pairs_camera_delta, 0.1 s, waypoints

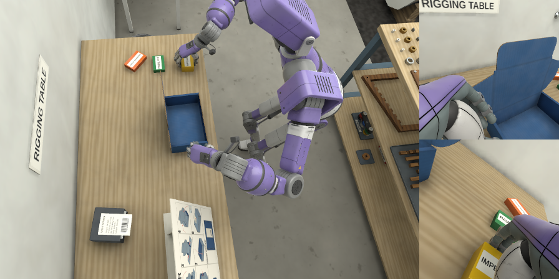R -107 -366 1476, -6 39 92, -99 10 -11, 55, tips 15 13 124, 21 83 125, 4 83 125, -12 83 122. L -30 23 1122, -2 -21 98, 100 8 3, 21, tips 15 -29 124, 21 -65 126, 4 -65 125, -13 -65 121. Base. Camera 2108, 6 -39 -92

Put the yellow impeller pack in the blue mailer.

R: position x=+4 y=-16 z=-56 grip=-14 thumb thumb_x=+0 thumb_y=+12 thumb_z=-1 index index_x=+0 index_y=-7 index_z=-1 middle middle_x=+0 middle_y=-4 middle_z=-1 ring ring_x=+0 ring_y=-2 ring_z=+0 | L: position x=+0 y=+0 z=+0 rotation rx=-0.3 ry=-0.1 rz=+0.7 grip=+1 thumb thumb_x=+0 thumb_y=+1 thumb_z=+0 index index_x=+0 index_y=+0 index_z=+0 middle middle_x=+0 middle_y=+0 middle_z=+0 ring ring_x=+0 ring_y=+0 ring_z=+0
